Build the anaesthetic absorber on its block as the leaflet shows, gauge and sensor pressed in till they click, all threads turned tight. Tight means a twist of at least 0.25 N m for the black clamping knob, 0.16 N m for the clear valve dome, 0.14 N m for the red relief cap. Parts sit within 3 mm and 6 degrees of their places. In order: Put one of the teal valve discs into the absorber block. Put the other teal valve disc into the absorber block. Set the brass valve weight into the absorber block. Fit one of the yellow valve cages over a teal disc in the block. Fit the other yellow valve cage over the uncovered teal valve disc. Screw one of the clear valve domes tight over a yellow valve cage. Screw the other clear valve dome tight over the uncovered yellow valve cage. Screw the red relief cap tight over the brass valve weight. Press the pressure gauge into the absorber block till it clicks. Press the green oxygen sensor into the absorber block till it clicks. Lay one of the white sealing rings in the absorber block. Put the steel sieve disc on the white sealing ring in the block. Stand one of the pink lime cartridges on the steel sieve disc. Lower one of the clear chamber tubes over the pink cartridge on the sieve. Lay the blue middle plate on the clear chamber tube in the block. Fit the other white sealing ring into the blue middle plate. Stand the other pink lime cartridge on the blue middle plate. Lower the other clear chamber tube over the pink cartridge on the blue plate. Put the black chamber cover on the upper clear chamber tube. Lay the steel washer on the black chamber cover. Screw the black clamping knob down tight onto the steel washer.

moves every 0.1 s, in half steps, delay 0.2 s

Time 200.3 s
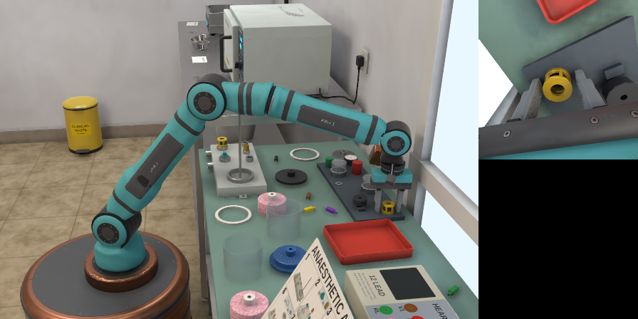C525 R616716614500600500400500505049

R498496500500500500500
hold
R498498500
hold
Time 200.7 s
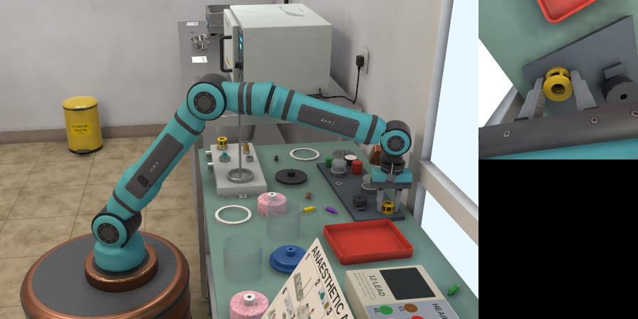C525 R616716614500600500400500505036

hold
R496476504
R490454510
R469430529
R444424553
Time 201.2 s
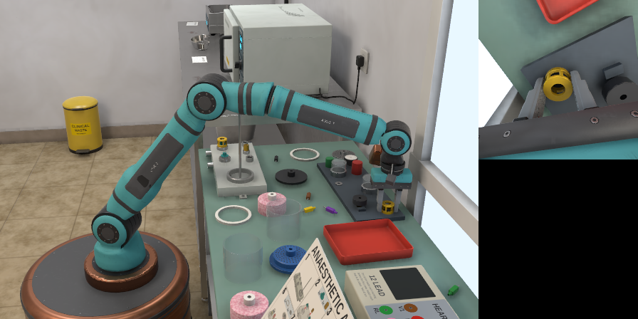C525 R616715614500600500400500505036

R415430576
R396444593
R385458604
R381466606500502500500
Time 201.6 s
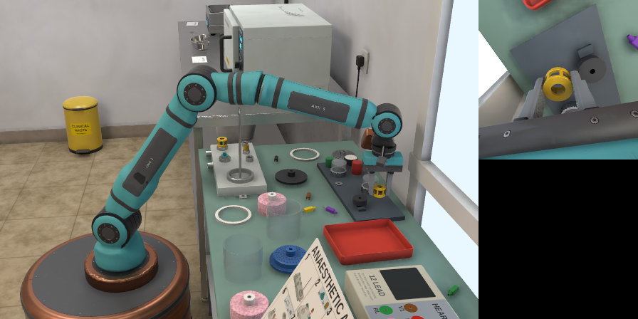C525 R608703621500600500400500505036

R379474606
R379476606
R378478605500502500500
R376480605
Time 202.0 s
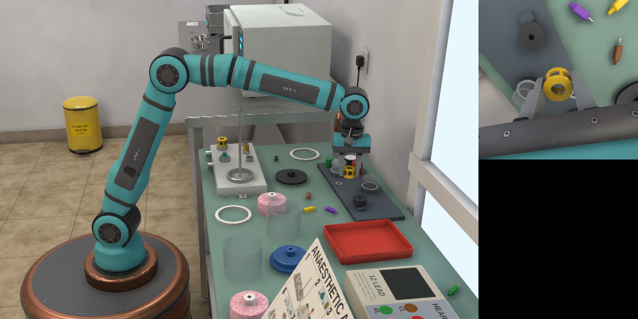C525 R587697640500600500400500505036

R376484605502502502500
R378486606502502502500
R379486606
R379486607502502500500
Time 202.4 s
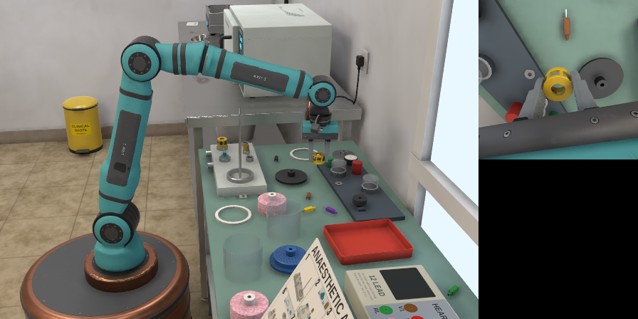C525 R566694659501600499400501506036

R375488603
R373488600502502502500
R367490590500502502500
R362490581
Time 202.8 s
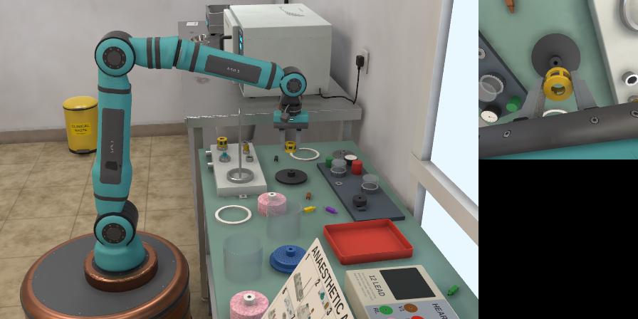C525 R544692677501600500400501508036

R355492564502502500500
R351494547502502500500
R356502531
R369512518
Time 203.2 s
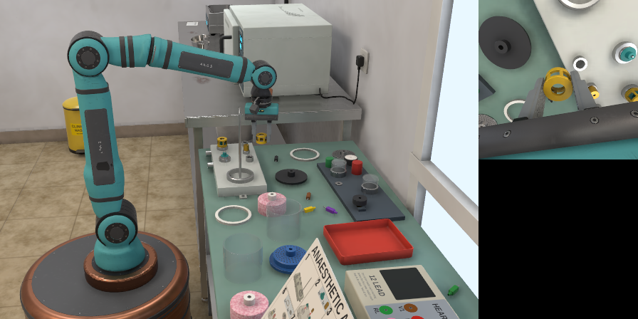C525 R523691691500600499400500508036

R396528508
R424540501
R456544498
R478538498
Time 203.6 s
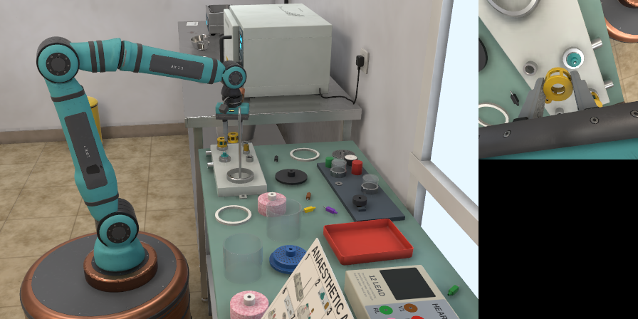C525 R499693696501600499400501509036

R492524501
hold
R496500500
hold
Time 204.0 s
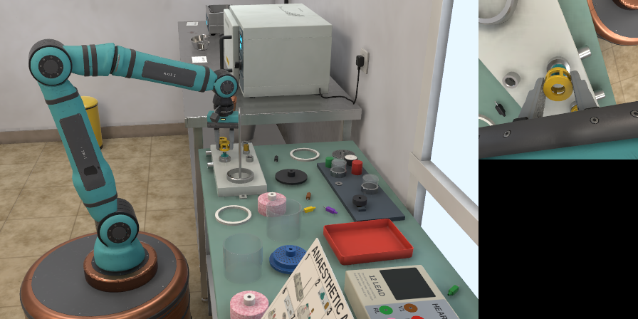C525 R491701696500600500400500509036

hold
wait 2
R500498498
hold
hold
